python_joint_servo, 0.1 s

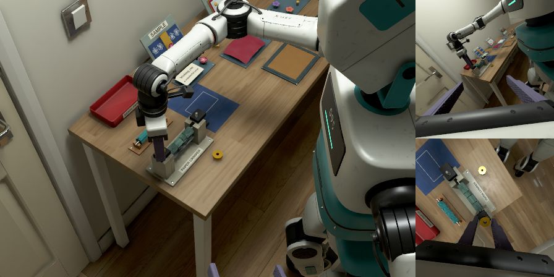R joints 84 27 -84 82 -96 93 -136, 526 -130 941, 0 0 -100, -19 98 0, 39. L joints -18 44 40 123 121 -91 106, 317 251 1059, 23 -90 -37, -95 -12 -30, 128. Torso joints 389. Base. Camera 384 616 1956, 1 -61 -79, -100 -2 0
right.servo_j([1.472, 0.466, -1.465, 1.425, -1.670, 1.618, -2.377])
right.gripper.move(0.039)
left.servo_j([-0.316, 0.764, 0.699, 2.153, 2.107, -1.580, 1.845])
left.gripper.move(0.128)
torso.move(0.389)
base.move(0.000, 0.000, 0.000)

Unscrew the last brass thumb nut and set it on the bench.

right.servo_j([1.460, 0.463, -1.453, 1.422, -1.682, 1.624, -1.917])
